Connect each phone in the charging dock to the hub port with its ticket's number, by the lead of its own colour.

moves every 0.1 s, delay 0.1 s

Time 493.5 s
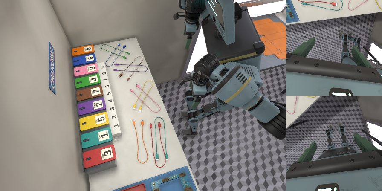C558 R562678451500600501505499600110e560638527 L557680356500600500505500600110e616641307

hold
B503502504
B512508515
B524516529
B535524542
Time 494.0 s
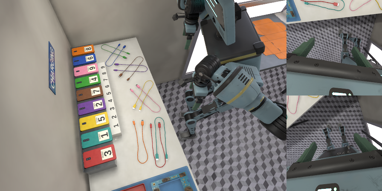C558 R559677448499600500502500600110e556638524 L558679353499600500502500600110e616641306

B543530552
B546533557
B547534559
B545532556
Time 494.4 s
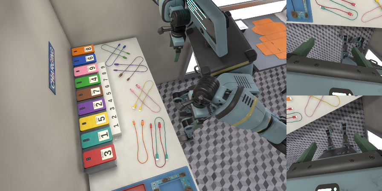C558 R538678422500600501486499599110e526638499 L552680327500600500486500599110e619641292

B539528549
B531523540
B521515527
B510506512
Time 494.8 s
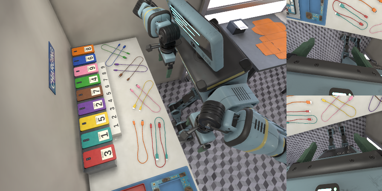C558 R525678396500600501472499596110e501638469 L552680305500600501472500596110e623642279

hold
hold
hold
hold
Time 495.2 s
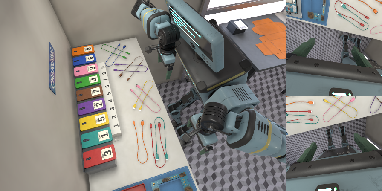C558 R525678396500600501471499596110e497638465 L553680305500600500471500596110e624641277

hold
hold
hold
hold
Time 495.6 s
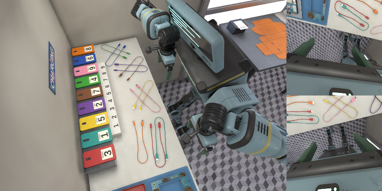C558 R525678395500600501471499596110e497638465 L553680304500600500471500596110e624641277

hold
hold
hold
L501500499
L501501497501499501500
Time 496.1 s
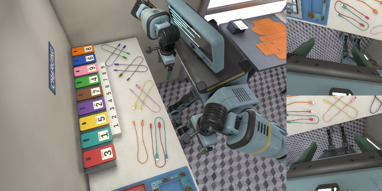C558 R525678395500600501471499596110e497638465 L553680304500600500471500596110e624641277

L502502496502497501500
L503502494502497501500e507507498
L504503493502497501500e508508498
L504504493503496502500e509512496
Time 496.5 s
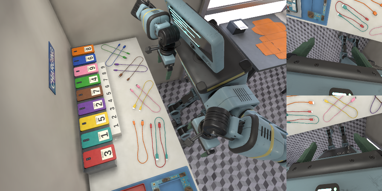C558 R525678395500600501471499596110e497638465 L554681302498600503467497594110e626644276

L504505492503495502500e509515495
L503506492504495502500e508516495
L503508492504495502500e507519494
L503509492505496502500e507521493
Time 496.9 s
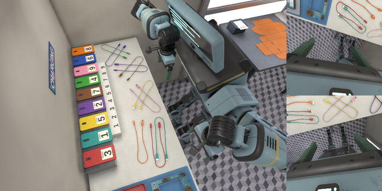C558 R525678395500600501471499596110e497638465 L556683298495600508460490591110e630651274

L502510493505496502500
L500511495505496502500
L498512497506497502500e500526492
L497513498506498502500e496526492
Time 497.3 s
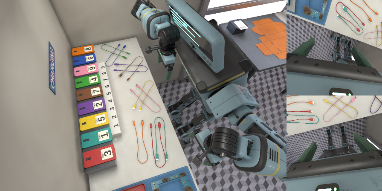C558 R525678395500600501471499596110e497638465 L556688295491598516455481588110e632660271

L495513499505498501500e493526491
L493513501505499500500e490524491
L491513504504501500500e486523491
L489512506504502500500e483522491
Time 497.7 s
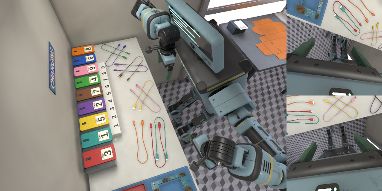C558 R525678395500600501471499596110e497638465 L554694295489596524454473585110e629672267

L488511508503502500500e481520491
L487510509502503500500
L486508510500504499500
Re500500500 L485507511499504499500e474510494
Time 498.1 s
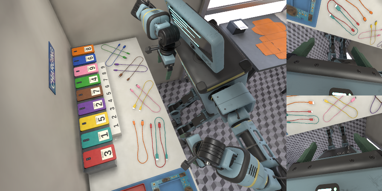C558 R525678395500600501471499596110e497638465 L548699298490595528457470585110e621680264

L485505512499504499500e476505495
L486503512498504499500e474501496
L486504512496505499500e474499497
L487502511495505499500e475494498
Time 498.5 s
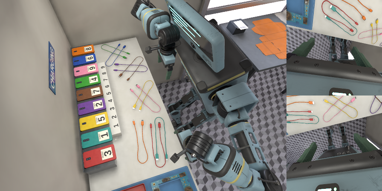C558 R525678395500600501471499596110e497637465 L542701304494596526462473589110e609683262

L488500510495504499500e477492499
L489500509494503499500e477490500
L491500508494503499500e479490501
L492498507493503499500e481489501
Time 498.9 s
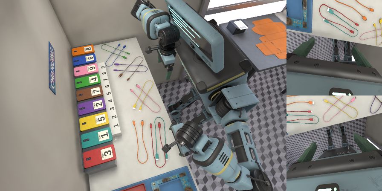C558 R525678395500600501471499596110e497638465 L537701308497598518467482593110e599680262

Re501498500 L493498506493502499500e484487503
L494498505494502499500e487487503
L495498503494502499500e488489503
L495498502494501500500e491488503
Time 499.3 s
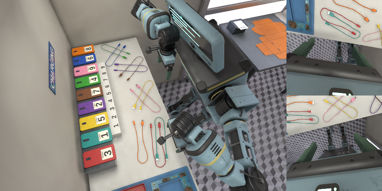C558 R525678395500600501471499596110e497637465 L534701311500600509470492595110e591675263

L496499502495500500500e493489503
L497498502496500500500
L498498501497501500500
hold
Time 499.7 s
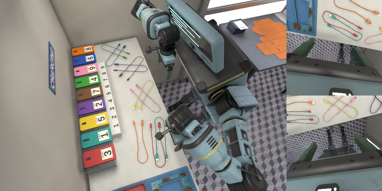C558 R525678395500600501471499596110e498638465 L532700312500600501471499596110e588671264

L499500500499500500500
hold
hold
R490508507500497500460
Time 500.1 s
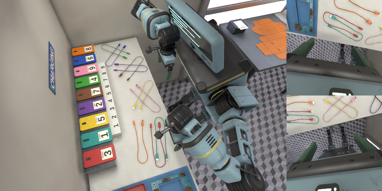C558 R525678395500600501471499596110e498638465 L532700312500600500472500596110e586670264

R480516515499494500460
R471524522499492500460
R465528526500491500460
R463530527500490500460
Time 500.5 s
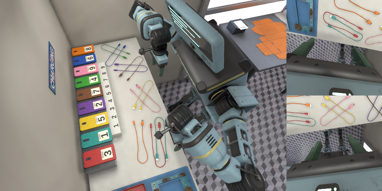C558 R515686402500600500462500593070e493645473 L532700312500600500471500596110e587670264

R463529527500490500464
R464529527500490500500
R464530527500489501500e501525533
R463530527500489501500
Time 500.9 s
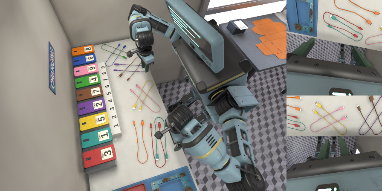C558 R499699414501600500448501585027e490659488 L532700312500600500471500596110e587670264

R463529527500490501500
R463529527501490500500
R463529527500490500500
R463530527500490501500
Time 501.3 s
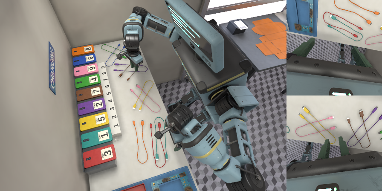C558 R483712427501600500435501576027e492670501 L532700312500600500471500596110e587670264

R464530527500489501500
R464529527500489501500e508513516
R463530527500490501500
R465532525500490501500
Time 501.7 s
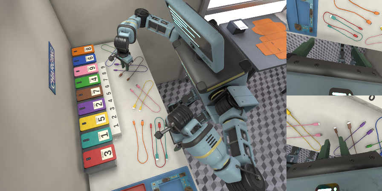C558 R467726439500600500424500565027e495679510 L532700312500600500471500596110e587670264

R469534523500491501500
R479533515500494501500
R490530507
R497518501
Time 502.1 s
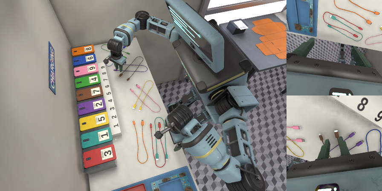C558 R456741448500600500417500556027e497685513 L532700312500600500471500596110e587670264

hold
hold
R500499500
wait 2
R502511505
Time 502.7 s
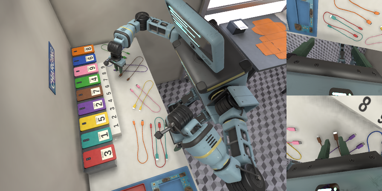C558 R455743448500600500417500556027e497687513 L532700312500600500471500596110e587670264

R504523510
R504529510e506507508
R502528507
R501523504
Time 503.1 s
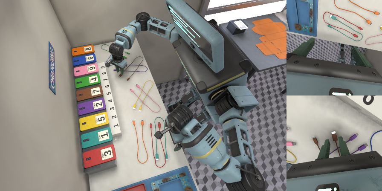C558 R456752451500600500417500556027e499689515 L532700312500600500471500596110e587670264

R501515501
R500507500
hold
hold
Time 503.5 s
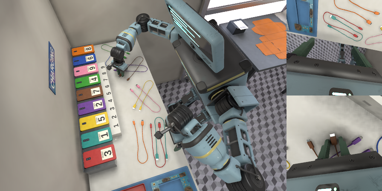C558 R457759452500600500417500556027e499692516 L532700312500600500471500596110e587670264

hold
R500501500500500500473
hold
hold
hold
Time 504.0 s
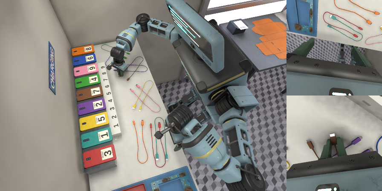C558 R457759452500600500417500556015e499692516 L532700312500600500471500596110e587670264

R501494499
R501482499
R498470496500505500500
R496464491500512499500
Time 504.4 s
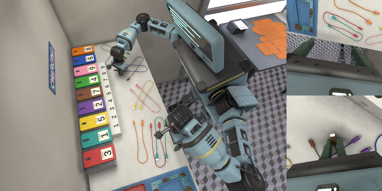C558 R457755452500600500417500556015e500691516 L532700312500600500471500596110e587670264

R493469482500521499500e489487485
R490483473500530500500e484491476
R487498468500534500500e483499472
R484508468500534499500e484504470
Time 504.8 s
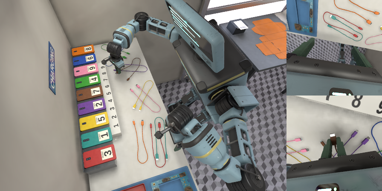C558 R454743444500600500438500579015e495686510 L532700312500600500471500596110e587670264

R484516476500526500500
R487522487500513501500
R491519495
R496510499
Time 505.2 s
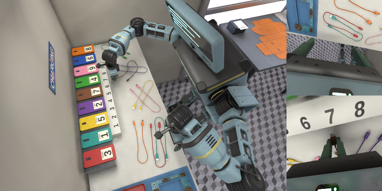C558 R447749434500600501471499596015e489689499 L532700312500600500471500596110e586670264

hold
hold
hold
R496500502
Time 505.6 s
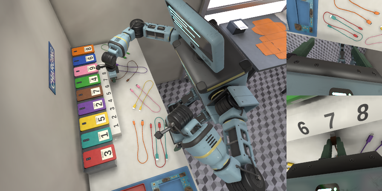C558 R446752434500600500471500596015e489690498 L532700312500600500471500596110e587670264

R492500504
R492500502
R493500499
R490500497500500501500
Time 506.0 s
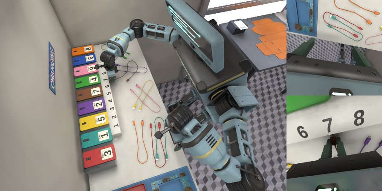C558 R444752435500600500471500596015e489690497 L532700312500600500471500596110e587670264

R488500496499500502500
R487501496499500503500
R485501495
R487501496499501503500
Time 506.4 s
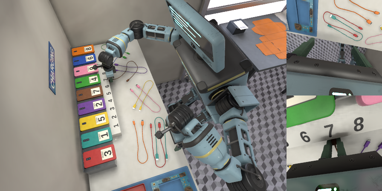C558 R441752434499600500471500596015e488691495 L532700312500600500472500596110e587670264

R488501497
R494500498499501502500
R500500500499501500500
R501500500
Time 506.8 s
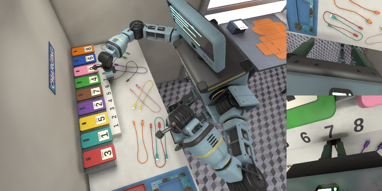C558 R441752434499600501471499596015e488691494 L532700312500600500471500596110e587670264

R501500500500500500500
hold
hold
R501500500500500499512
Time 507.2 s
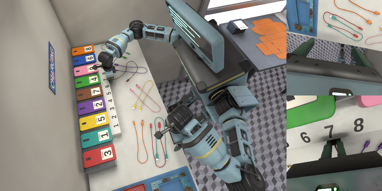C558 R441752434499600500471500596015e488691495 L532700312500600500471500596110e587670264

hold
R501500500
hold
R500498500
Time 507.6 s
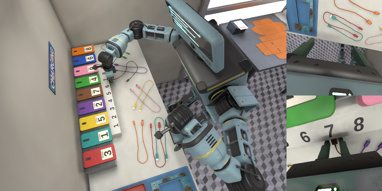C558 R441752434500600500471500596027e488691495 L532700312500600500471500596110e587670264

R502486499e500491501
R506475495500497500500e500486501
R516476482500490500500e497488494
R527484468500484500500e495493487
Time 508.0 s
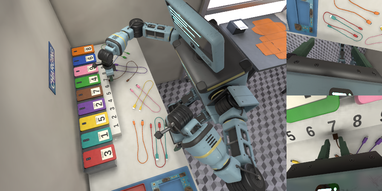C558 R443745432500600500468500595027e488688495 L532700312500600500471500596110e587670264

R531491459500480500500e494496482
R532497457500479500500e493498476
R532501457500479500500
R531500457500478500500
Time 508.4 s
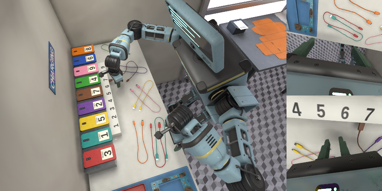C558 R457741414500600500441500581027e485686488 L532700312500600500471500596110e587670264

R532501457500478500500
R532500456500479500500e495499464
R532500456500479500500e497498463
R531500458500479500500e499500463
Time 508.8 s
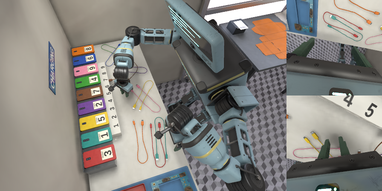C558 R471742395500600501418499557027e483686473 L532700312500600500471500596110e586670264

R525503466499483500500e501502469
R518508476500488499500e501504477
R509505487500493500500
hold
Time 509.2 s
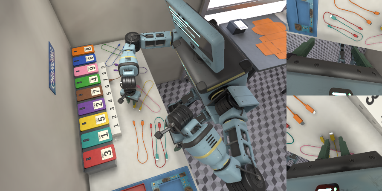C558 R481744381500600501407500536027e483686459 L532700312500600500471500596110e587670264

R500498500499500500500
hold
R500501500
hold
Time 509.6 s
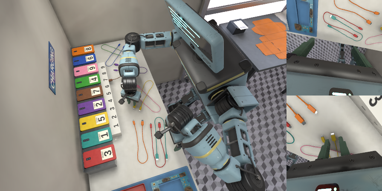C558 R481743381500600500407500536027e483687458 L532700312500600500471500596110e586670264

hold
R500501500
hold
hold
hold
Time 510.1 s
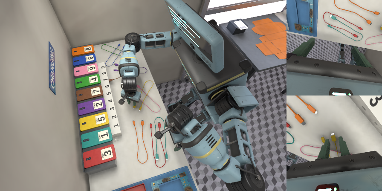C558 R481744381500600500407500536027e483687458 L532700312500600500471500596110e586670264

R502507503
R505514506500499500500
R507519509
R507521509500499500500
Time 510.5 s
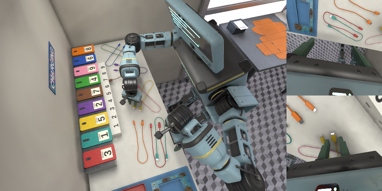C558 R482748383500600500406500535027e483689460 L532700312500600500471500596110e586670264

R505523506
R502521503
R500516502
R500511500
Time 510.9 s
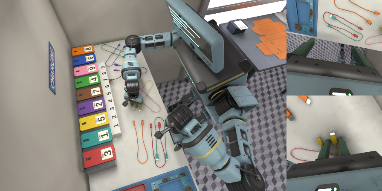C558 R484757385500600500406500534027e483694462 L532700312500600500471500596110e586670264

R500506500
hold
hold
R501503500500500499473
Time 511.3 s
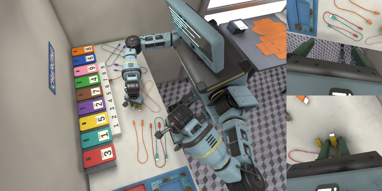C558 R484759385500600500406500534027e483695462 L532700312500600500471500596110e586670264

hold
hold
hold
R502501499
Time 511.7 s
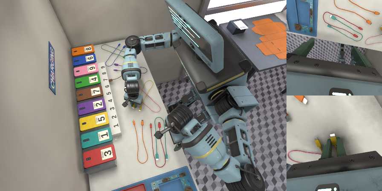C558 R484759385500600500406499534015e483695462 L532700312500600500471500596110e586670264

R502491499
R501477501500501500500e499485502
R498466507500507500500e498478508
R495463514500515500500
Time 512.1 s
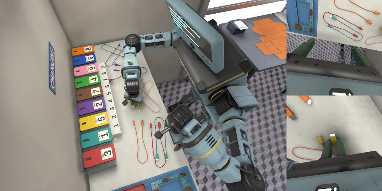C558 R484752385500600500407500536015e483693462 L532700312500600500471500596110e586670264

R491476524500525499500
R488489531500533499500 L500499500
R487497535501537499500
R484498533501536500500
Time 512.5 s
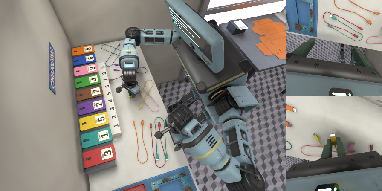C558 R480743397500600500430501571015e483687473 L532700312500600500471500596110e586670264

R473498524500531500500e504497522
R461500514500524500500e502497509
R455507505500516500500e499501495
R458516498500509500500
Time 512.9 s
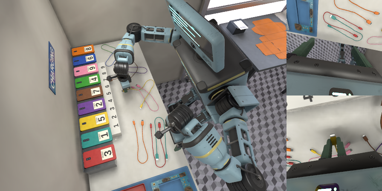C558 R466743406501600500466500594015e484686482 L532700312500600500471500596110e587670264

R470520496500504501500
R482522496
R493515497
R498505499
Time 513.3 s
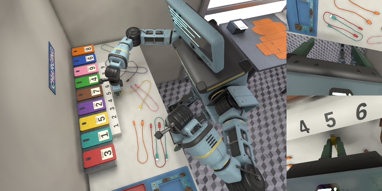C558 R455752405500600500472500596015e483691477 L532700312500600500471500596110e587670264

R500500500500500500500
hold
hold
R496499501
R492499503
